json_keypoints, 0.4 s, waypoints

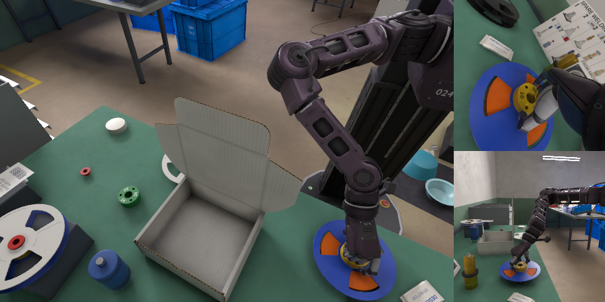R 499 -190 38, 3 -2 -100, 94 35 2, 34, tips 11 7 94, 12 70 94, 5 38 53, -8 36 48, -19 35 44. Base. Camera 766 -407 617, -64 -19 -74, -27 96 -1
{"arm": {"points": [495.6, -187.7, 158.1, 473.6, -199.9, 37.7, 524.4, -181.0, 38.7], "thumb": [11.3, 7.0, 94.3], "index": [12.2, 69.9, 94.1], "middle": [5.4, 37.6, 53.4], "ring": [-8.2, 36.2, 47.7], "little": [-18.6, 35.2, 43.6]}, "base": [0.0, 0.0, 0.000]}

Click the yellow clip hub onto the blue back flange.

{"arm": {"points": [495.2, -189.1, 146.2, 479.2, -198.7, 26.0, 516.2, -185.0, 26.5], "thumb": [15.2, 36.6, 86.9], "index": [17.3, 43.5, 85.6], "middle": [5.4, 37.1, 53.1], "ring": [-8.2, 36.1, 46.6], "little": [-18.5, 35.1, 42.6]}, "base": [0.1, -0.1, 0.000]}
